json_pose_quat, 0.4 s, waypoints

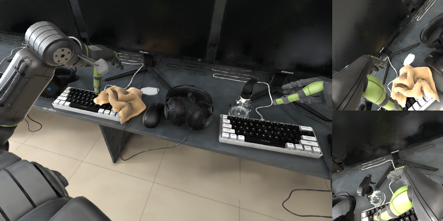R 612 18 157, -1 78 -63, 99 -9 -14, 90, tips 15 -6 124, 21 99 125, 4 99 125, -13 100 122, -28 100 105. L 381 481 158, 18 21 -96, -97 -14 -22, 96, tips 15 12 123, 21 -106 124, 4 -106 126, -12 -105 122, -27 -100 105. Camera 89 50 477, 59 42 -69, 58 -81 0
{"right": {"position": [0.612, 0.018, 0.157], "rotation": [0.334, -0.687, -0.585, -0.274], "gripper": 0.090, "thumb": [0.015, -0.006, 0.124], "index": [0.021, 0.099, 0.125], "middle": [0.004, 0.099, 0.125], "ring": [-0.013, 0.100, 0.122], "little": [-0.028, 0.100, 0.105]}, "left": {"position": [0.381, 0.481, 0.158], "rotation": [0.143, -0.755, 0.640, -0.002], "gripper": 0.096, "thumb": [0.015, 0.012, 0.123], "index": [0.021, -0.106, 0.124], "middle": [0.004, -0.106, 0.126], "ring": [-0.012, -0.105, 0.122], "little": [-0.027, -0.100, 0.105]}}

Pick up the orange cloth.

{"right": {"ring": [-0.013, 0.099, 0.121]}, "left": {"position": [0.385, 0.488, 0.127], "gripper": 0.078, "thumb": [0.015, -0.001, 0.124], "index": [0.021, -0.093, 0.126], "middle": [0.004, -0.091, 0.125], "ring": [-0.012, -0.093, 0.122], "little": [-0.028, -0.095, 0.107]}}
